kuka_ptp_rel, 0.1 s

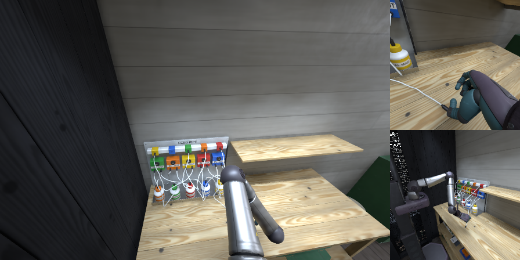R joints 11 79 -41 110 -31 -62 85, 443 -283 130, 34 28 -90, 65 -76 1, 13, tips 17 27 107, 18 67 108, 6 44 74, -10 40 66, -21 39 60. Torso joints 917. Base. Camera 33 141 1011, 87 -11 -47, -13 -99 0

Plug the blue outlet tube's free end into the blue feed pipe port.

PTP_REL {A1 -0.39, A2 2.67, A3 1.90, A4 -1.43, A5 5.01, A6 1.61, A7 -0.19}
GRIP(12.6)
